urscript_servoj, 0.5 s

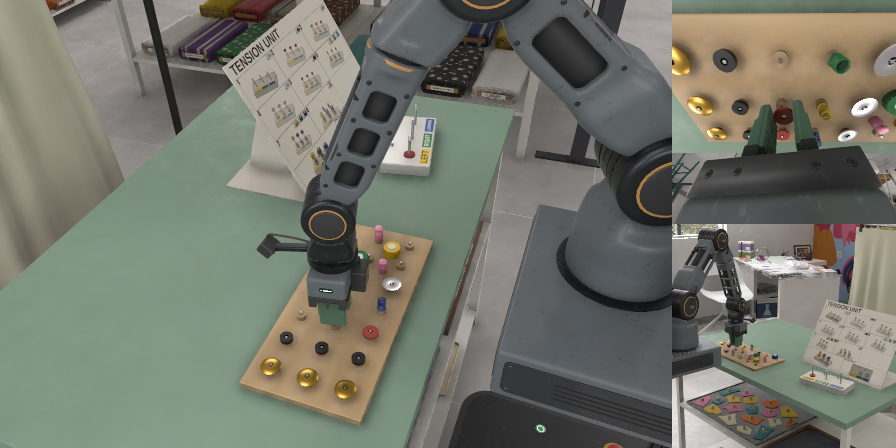R joints -19 38 121 1 21 6, 419 125 49, 1 1 -100, 21 -98 0, 23. Torso joints 496. Base. Camera 153 664 701, 33 -70 -63, -92 -40 -4
servoj([-0.3323, 0.6578, 2.1039, 0.0099, 0.3713, 0.1072])
rq_move(194)
set_torso([0.496])
set_base([0.000, 0.000, 0.0000])

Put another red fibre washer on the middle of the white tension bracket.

servoj([-0.0656, 0.5185, 2.1640, 0.0119, 0.4536, -0.1603])
rq_move(210)
set_base([0.000, 0.000, 0.0001])
